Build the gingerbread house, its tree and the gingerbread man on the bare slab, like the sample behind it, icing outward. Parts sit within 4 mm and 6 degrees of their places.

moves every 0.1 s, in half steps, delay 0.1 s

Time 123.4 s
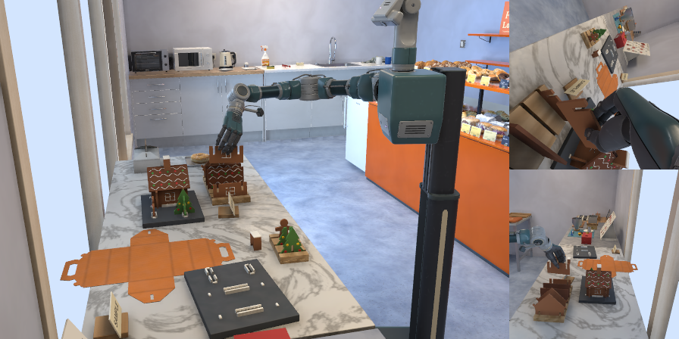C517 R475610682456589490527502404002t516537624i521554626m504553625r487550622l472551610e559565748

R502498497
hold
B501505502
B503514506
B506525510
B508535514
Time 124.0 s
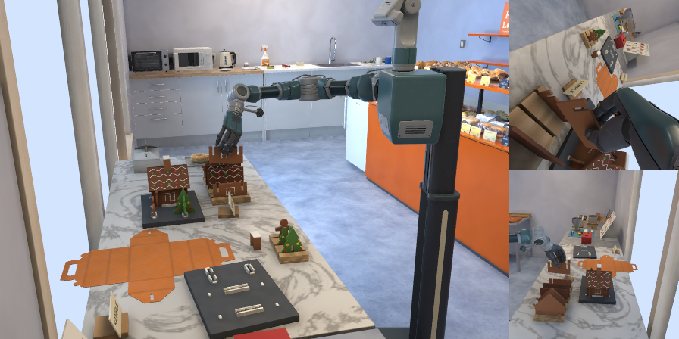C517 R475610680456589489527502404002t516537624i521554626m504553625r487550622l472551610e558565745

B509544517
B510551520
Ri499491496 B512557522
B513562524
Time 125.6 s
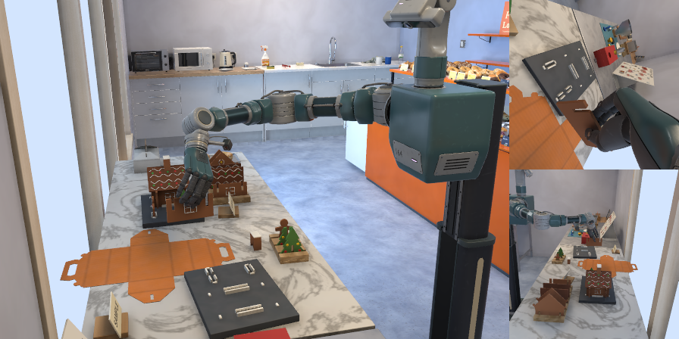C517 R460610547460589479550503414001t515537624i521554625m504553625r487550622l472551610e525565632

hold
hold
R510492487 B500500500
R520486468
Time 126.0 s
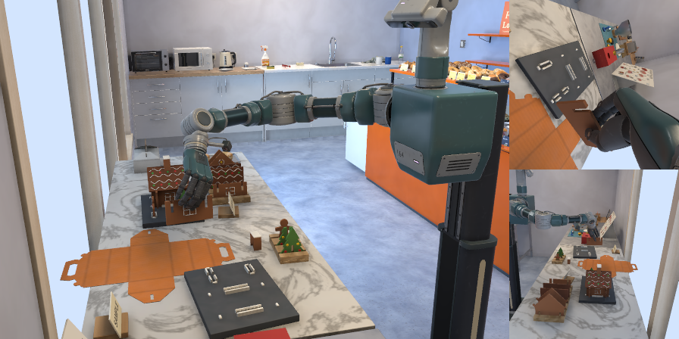C517 R460610546460589479550502414001t515537624i521554625m504553625r487550622l472551610e524564631

R532486447
R542490434
R553494420e488494474
R560498413e485490467
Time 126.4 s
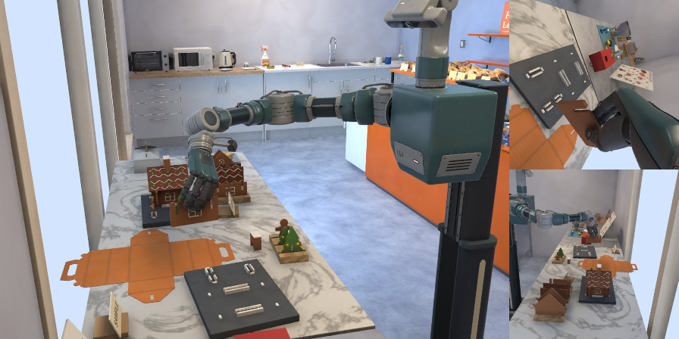C517 R467607534460589479551503414001t515537624i521554625m504553625r487550622l472551610e522563627

R563504407499500502500e483490462
R562510406
R562514406
R562522409
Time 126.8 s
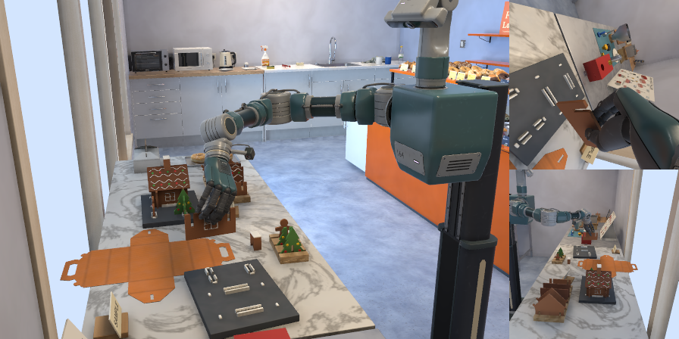C517 R478608517459589479550503414001t515537624i521554625m504553625r487550622l472551610e519562620

R561528411e485506440
R557536413497500501500e487508436
R553548420e490516435
R549558431e493520442
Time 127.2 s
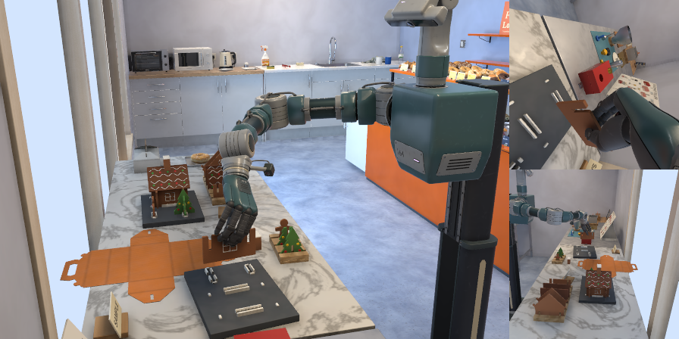C517 R490614498460589479550502414001t515537624i521554625m504553625r487550622l472551610e516562607

R537560450e498528454
R524556468
R512546484
R506534494
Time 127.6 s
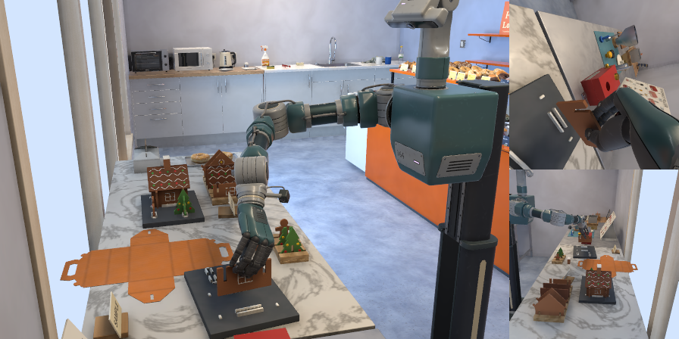C517 R498628486460589478550502414001t515537624i521554625m504553625r487550622l472551610e515569596

R504516498
hold
hold
R508510498502506504500
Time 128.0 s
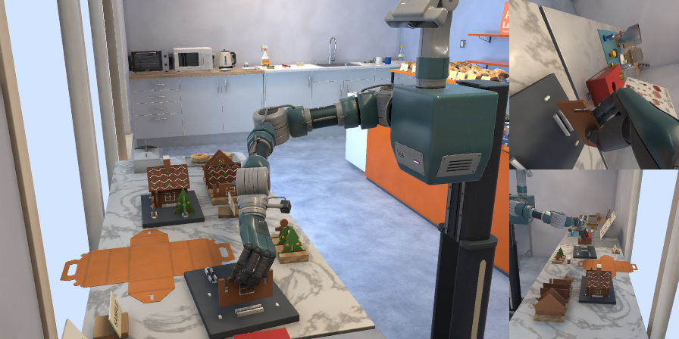C517 R498632486460589478550502414001t515537624i521554625m504553625r487550622l472551610e515570595

R514520497506510506500
R512518496504508505500
R505512499t499513495i500492497m500499500r500499500
R503514499
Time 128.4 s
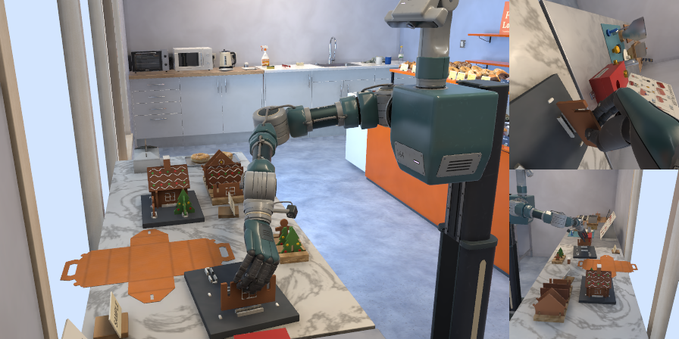C517 R500635485456588483546505411001t515537624i521554625m504553625r487550622l472551610e515571594

R503516499
R507512500m501498499r501497499
R509504501501500498500
R504504500503500495500
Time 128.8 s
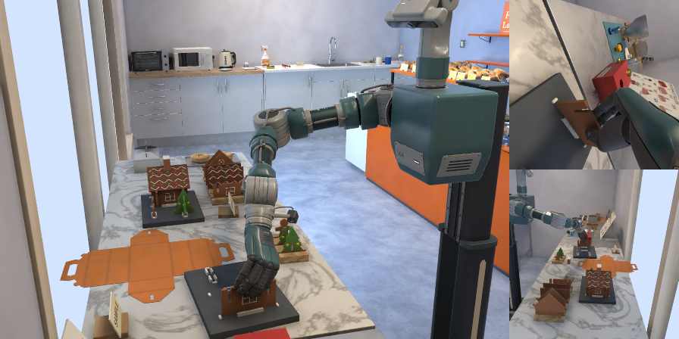C517 R500638486456588482546505411002t515537624i521554625m504553625r487551622l472551610e515572594

R498506499505500491500e499494490
R499506497
hold
R503502499
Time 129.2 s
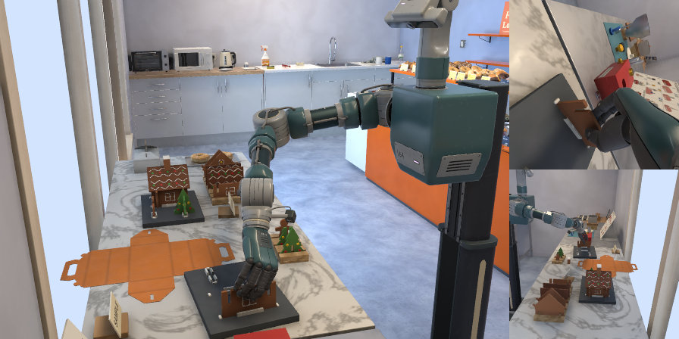C517 R500639486460590484546505411002t515537624i521554625m505553625r487550622l472551610e515571592

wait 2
Rt499510497i499494498r500498499
Rt500503499i500498499m500499500r500499500
Rt500499500i500501500m500501500r500501500l500501500
Rt500499500m500502500r500502500l500502500
Rt500499500i500502500m500503500r500503500l500503500
Rt500498500i500503500m500503500r500503500l500503500
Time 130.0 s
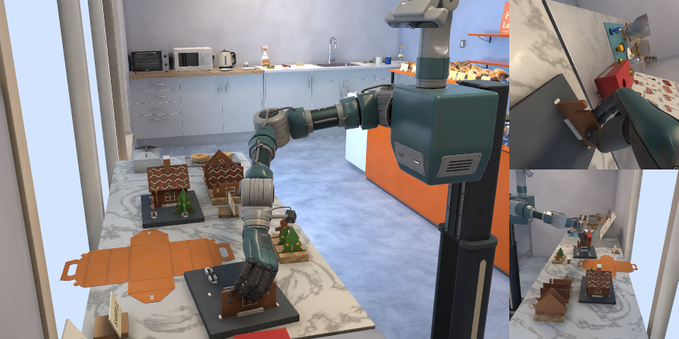C517 R500639486460590485546505411005t515535624i521556625m505554625r487551622l472551610e515571592

Rt500494500i500507500m500507500r500507500l499507500
Rm500507500r501507499l500511500
Rt500497500r501507499
Rr500507500l501507500
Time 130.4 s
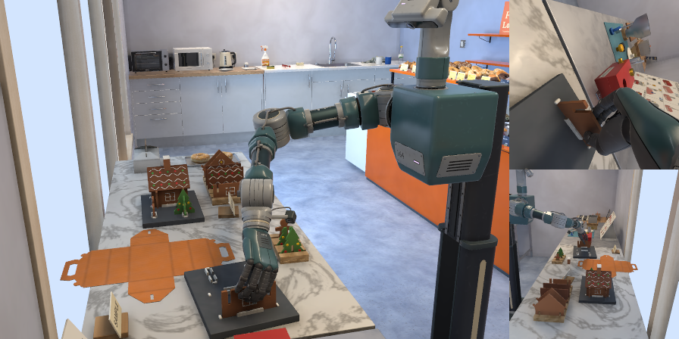C517 R500639486460590485546505411017t515530624i521562625m505561625r488558622l472561610e515572592

hold
Rm499501500
hold
R503498499
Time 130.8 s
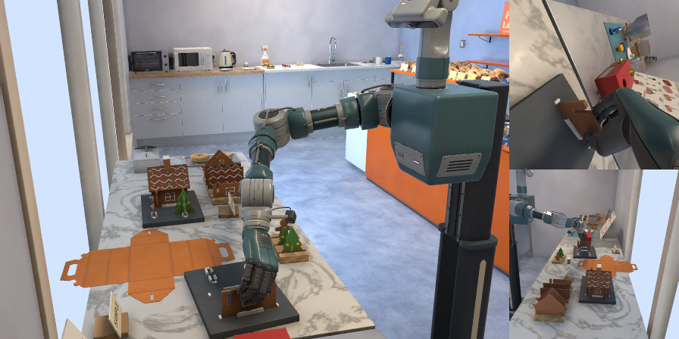C517 R500639486460590485546505411018t515530624i521563625m504563625r487564622l473565610e515572592

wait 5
R504500498
hold
hold
hold
R503484499
R503468499500502500500
R501452510500506500500
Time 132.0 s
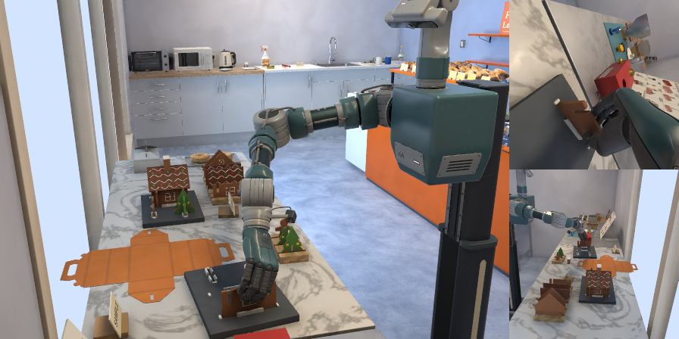C517 R500638486460590485546505411018t515530624i521563625m504563625r487564622l473565610e515571592

R499450525500514500500
R496462545500526500500
R495478562500534500500
R492488570500538500500
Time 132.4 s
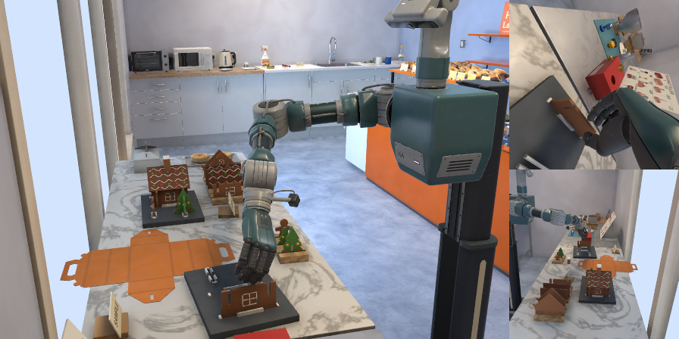C517 R499628493458590490533505406018t515530624i521563625m504563625r487564622l473565610e515565602

R492490570500540500500
R493492569500540500500e512502554
R494494567500538500500e513502555
R493494569500538500500e515504552
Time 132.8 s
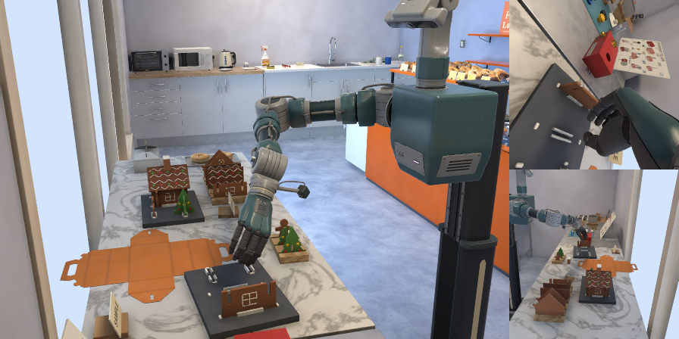C517 R497627507457590500508504400018t515530624i521563625m504563625r487564622l473565610e517565612

R492496570502540501500
R492494570502540501500
R493496569502538501500
R493496569500538500500
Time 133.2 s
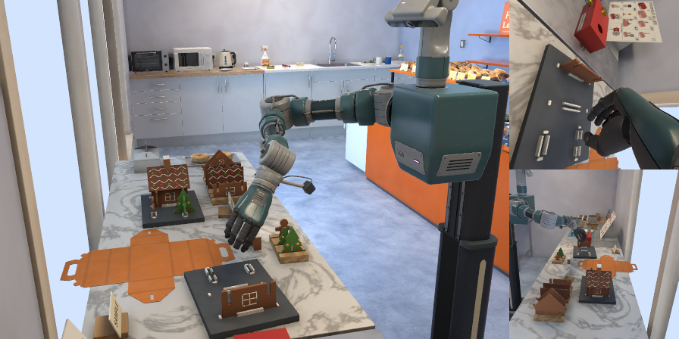C517 R495626523459590512480504402018t515530624i521563625m504563625r487564622l473565610e521566622

R492496570500538500500
R491496569502538501500e518496536
R491496569502540501500
R491496569502540501500
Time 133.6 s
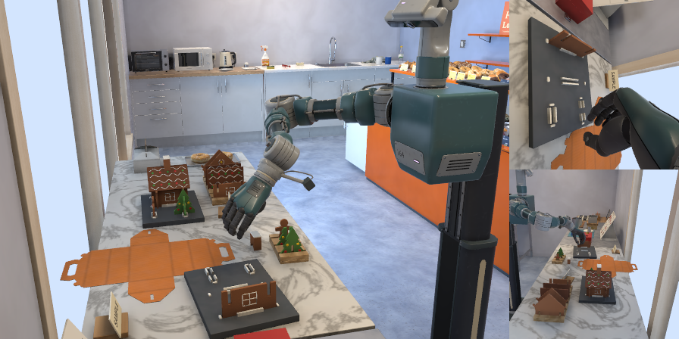C517 R493625539464590523453504412018t515530624i521563625m504563625r487564622l473565610e525567631

R492498570502538501500
R492498570502538501500
R491498569502538501500
R491496569500538500500e520492529
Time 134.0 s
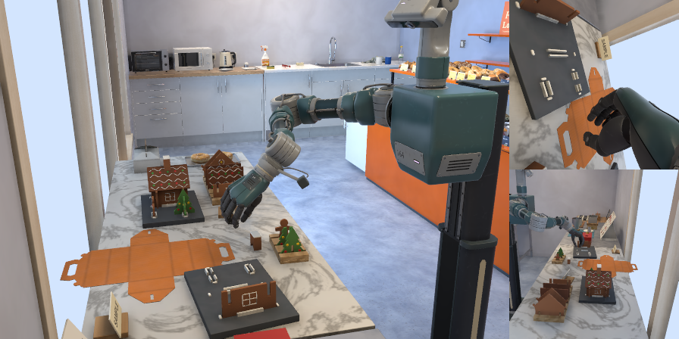C517 R491625555472590533430504429018t515530624i521563625m504563625r487564622l473565610e530567639

R491496569500540500500
R490496571502540501500
R491500572502538501500
R491498572502538501500
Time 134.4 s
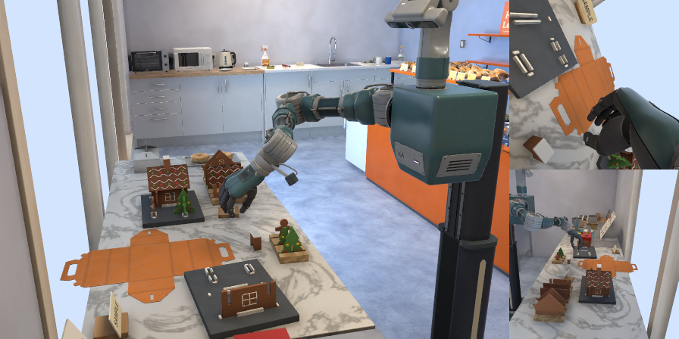C517 R489624570483590539412504452018t515530624i521563625m504563625r487564622l473565610e534567645

R490498571502538501500
R491498569502538501500
R490498571502538501500e520492521
R491498572502538501500e520490521
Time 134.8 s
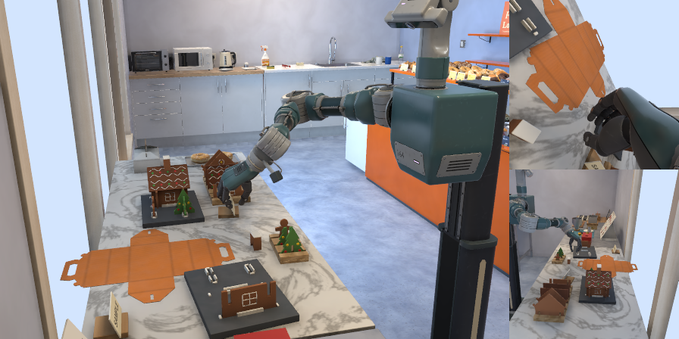C517 R487624586494590543402504479018t515530624i521563625m504563625r487564622l473565610e539567650

R491498572502540501500e517492518
R491500572500540500500
R490498571500538500500
R490498574502538501500
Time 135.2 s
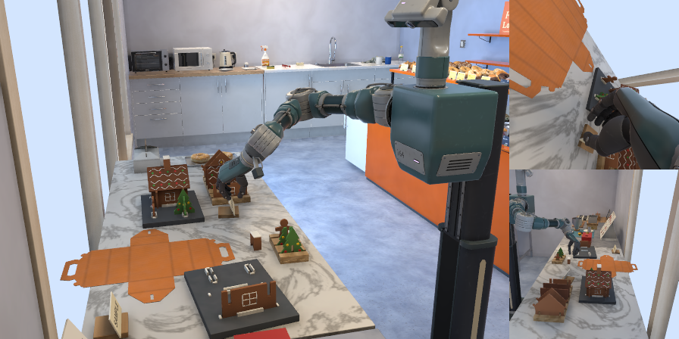C517 R485624604508590542401504511018t515530624i521563625m504563625r487564622l473565610e544565655

R491498572502538501500
R490500574502538501500
R489498573502538501500
R490498574502538501500
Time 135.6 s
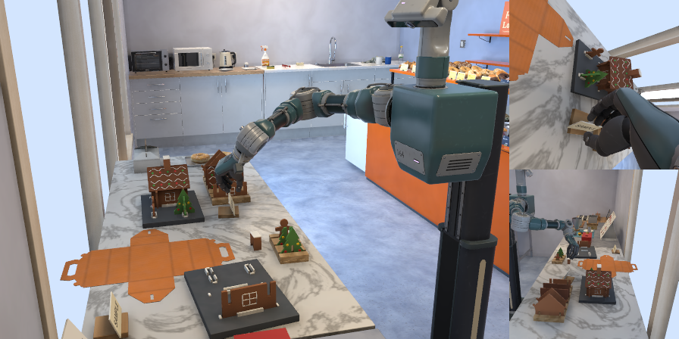C517 R483624620520590539408503539018t515530624i521563625m504563625r487564622l473565610e547565658

R491500572502538501500
R491500572502538501500e506492506
R490500574502540501500
R490498574500540500500
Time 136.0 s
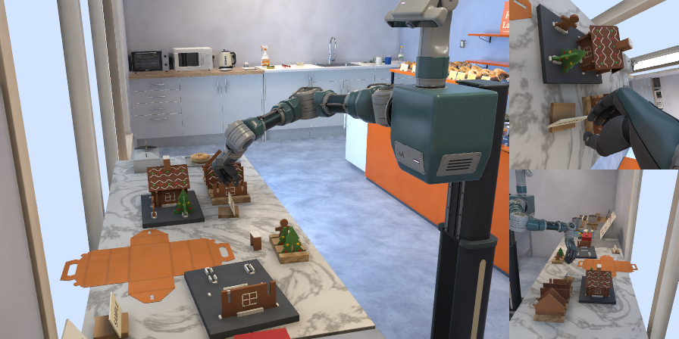C517 R481625634529590533420503561018t515530624i521563625m504563625r487564622l473565610e548564659

R492500575500538500500
R492502575502538501500
R493502573502538501500
R492502570502536501500
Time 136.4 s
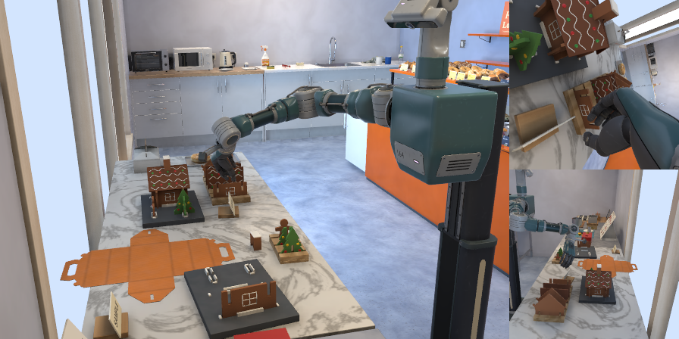C517 R479625650537590523442503581018t515530624i521563625m504563625r487564622l473565610e548564659

R492502568502534501500
R494504560503530499500
R496504549502526501500
R498504534502518501500
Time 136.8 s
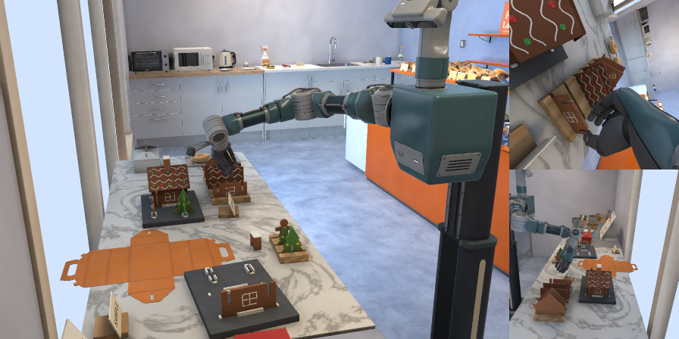C517 R477627666543590512466503594018t515530624i521563625m504563625r487564622l473565610e545566656

R501504522502512501500
R501502510
hold
R503498499500500500500
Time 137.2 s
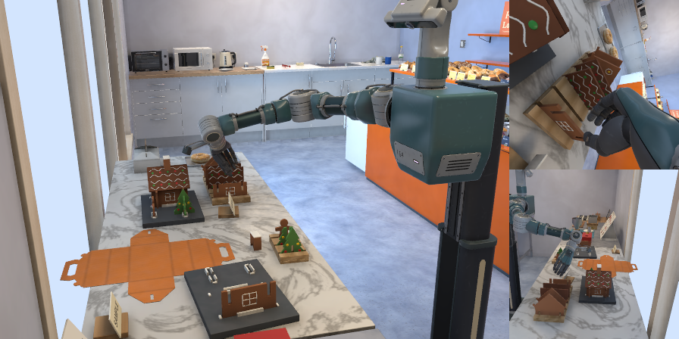C517 R476628670543590509474503596018t515530624i521563625m504563625r487564622l473565610e544566655

R504498498
R504500498
R503508499496500500500
R504516500489500498500
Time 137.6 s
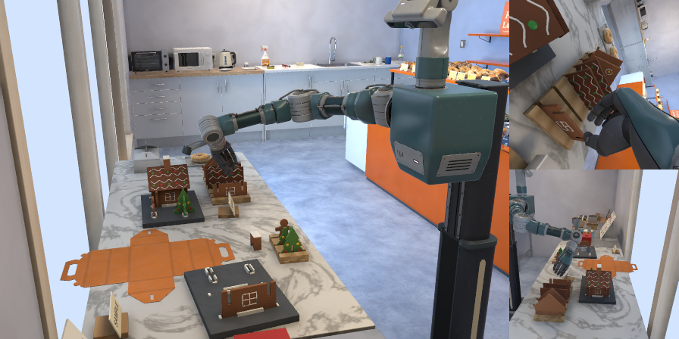C517 R476628670543590509474503596018t515530624i521563625m504563625r487564622l473565610e544567655

R506526501486498496500e499502497
R506536501485498498500
R504542500489500498500
R504544500
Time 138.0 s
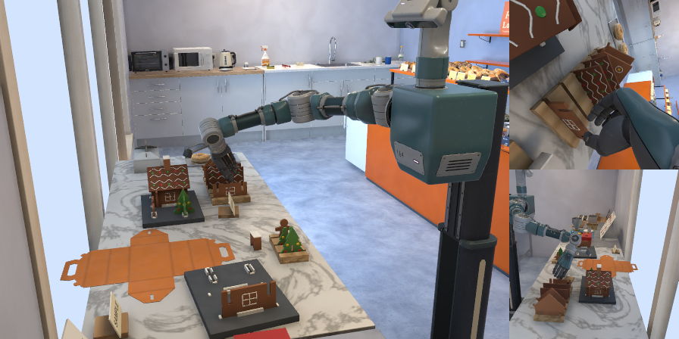C517 R477633670545589501473512596018t515530624i521563625m504563625r487564622l473565610e544567655

R504536498
R504526498
R504514498
hold
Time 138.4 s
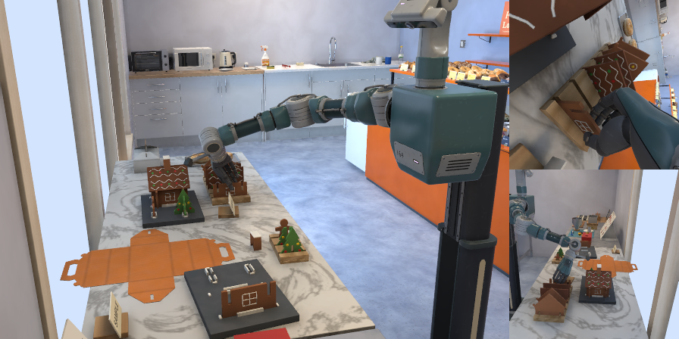C517 R477642670546589499474514595018t515530624i521563625m504563625r487564622l473565610e543570653

R501498498
Rt500502500i500497500m500497500r500497500l500496500
Rt500505500i500495500m500495500r500494500l500494500
Ri500495500
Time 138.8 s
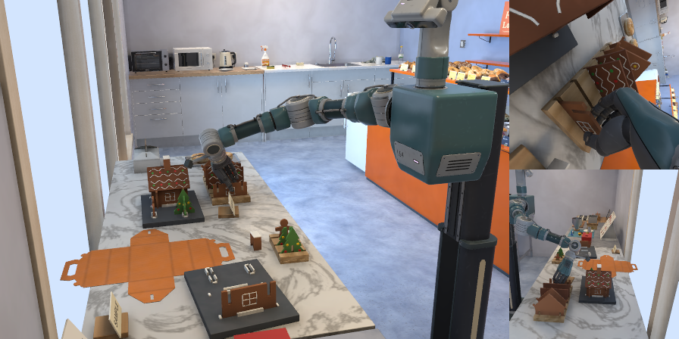C517 R477643670546589499474514595016t515531624i521562625m504562625r487563622l473564610e543571653

Rt500504500i500495500m500495500r500494500l500494500
Rt500504500i500495500m500495500r500494500l500494500
Rt500504500i500494500m500495500r500494500l500494500
Rt500504500i500497500m500495500r500495500
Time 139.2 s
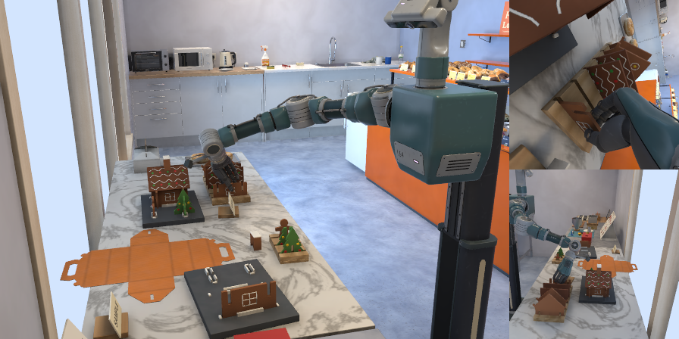C517 R477642670546589499474514595005t515536624i521556626m504556625r487555622l472556610e543571653

Rt500502500i499497499m501500500r500495500l500496500
Rt501507498i499495498m501499499
Rt501513495i499492497m501498498
R504496498t502515494m500497498r500497499
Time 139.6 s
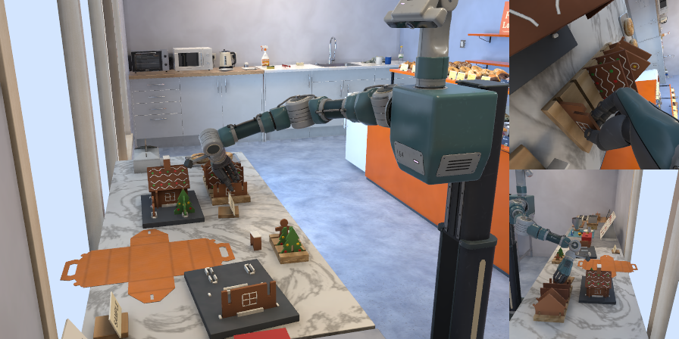C517 R477642670546589499474514595003t515537625i521555626m504554625r487551623l472551610e543571653

R504488498t501515495i499490497m500496499r501496498
R503476499l500499500
R503468499
R504464498i500491496r500498499
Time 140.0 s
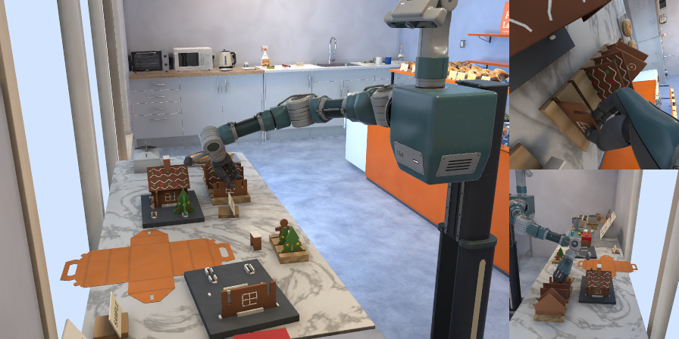C517 R477639670545589499473514595002t515537625i520554626m504553625r488550622l472550610e544569654

R504468498
R501474498
R503486499
R504494498
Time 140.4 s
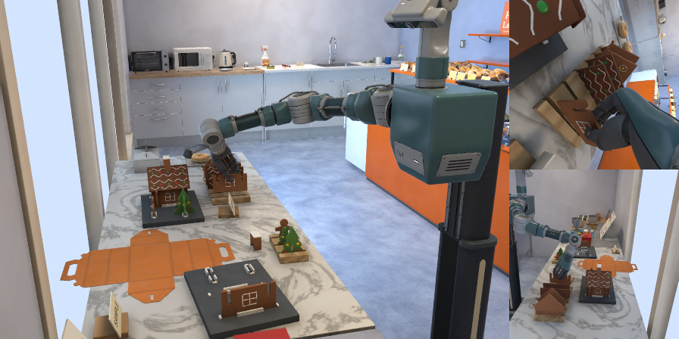C517 R477634670545589499473514595001t515537624i521555626m504553625r487550622l472550610e544568655

hold
hold
R503482495500496500500
R503468488500492500500
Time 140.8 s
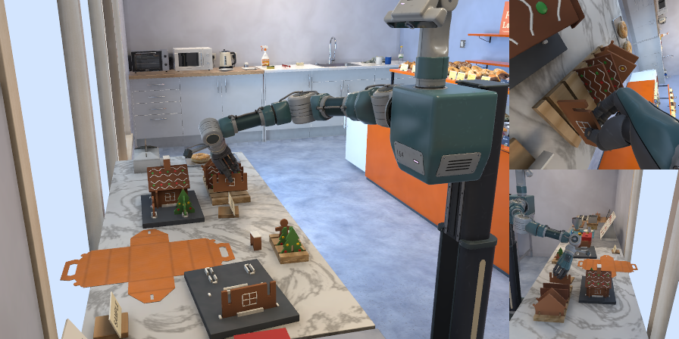C517 R477632670546589500472514595001t515538624i521555626m504553625r487550622l472550610e545567655

R505458473500486500500
R506458455500476500500
R506462443500468500500e512482512
R508468437500464500500
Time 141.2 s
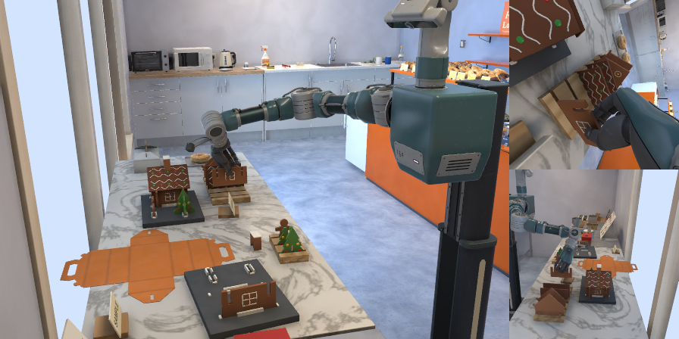C517 R477625663545589506460514591001t515538624i521555626m504553625r487550622l472550610e547565657

R507476434500462500500
R507480434501462498500
R507484434501462498500
R508486432500462500500
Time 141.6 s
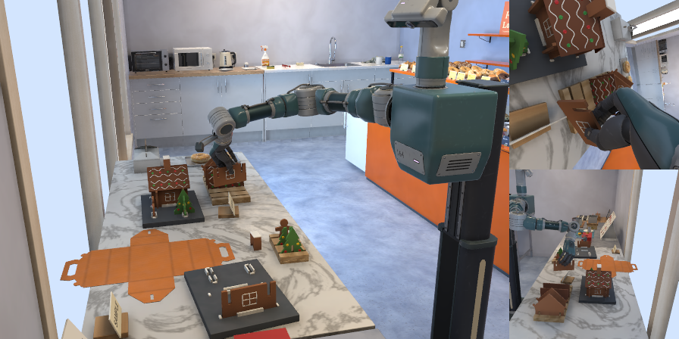C517 R478620650542589519437513576001t515538624i521555626m504553625r487550622l472550610e549563659

R508488432500462500500
R510490434500464500500t500515494r501497499
R510492434498464499500
R509492435498462499500
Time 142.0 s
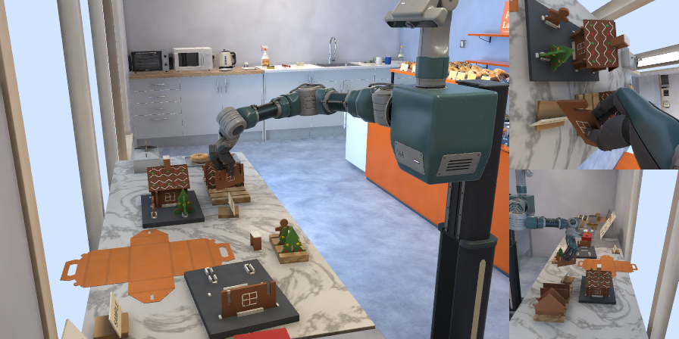C517 R480618635534589532416513553001t515538624i521555626m504553625r487550622l472550610e549562660

R509492435500462500500e497496498
R510494434500462500500e495494497
R510496434500462500500e495496497
R512496435500462500500t499514495i499490496m500497498e495498497
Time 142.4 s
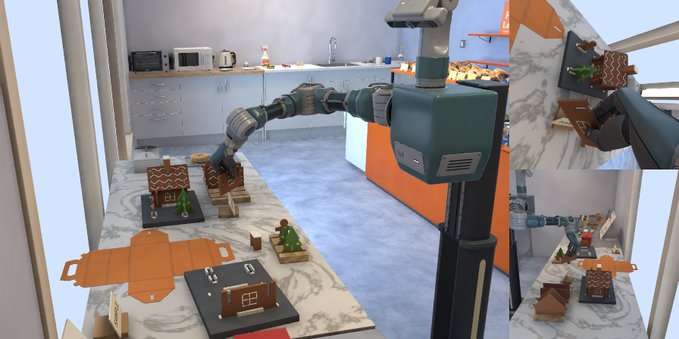C517 R481617622523589540405513527001t515538624i521555626m504553625r487550622l472550610e548562659

R512496435500462500500
R511498436500462500500
R509498435500462500500
R510500434500464500500
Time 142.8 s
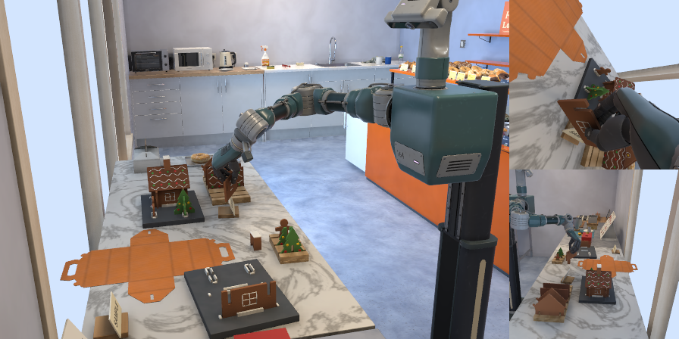C517 R482616608511588546401513499001t515538624i521555626m504553625r487550622l472550610e546562657

R512500435500464500500
R512500435500462500500
R511500436499462502500
R511500436499462502500
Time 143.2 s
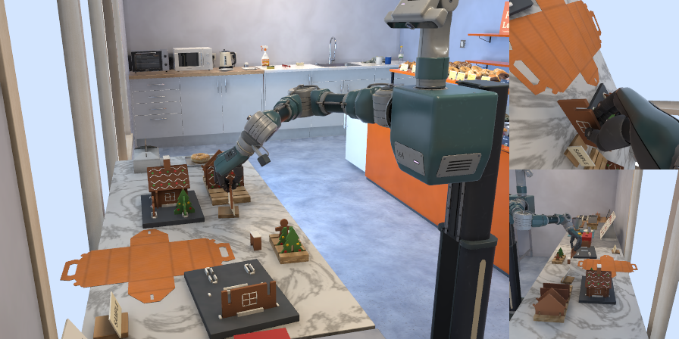C517 R483617595497588547405512472001t515538624i521555626m504553625r487550622l472550610e543563654

R512500435500462500500e487500487
R512502435500462500500e485494486
R511504436499462502500e488500488
R511504436499462502500e488506488
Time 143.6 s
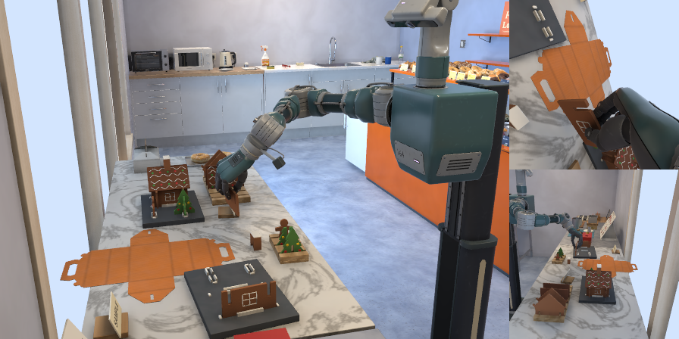C517 R484617582485588545415512449001t515538624i521555626m504553625r487550622l472550610e540563652

R511504436500462500500e484502483
R512504435500462500500e484504483
R511504436500462500500e487504487
R512506437500462500500
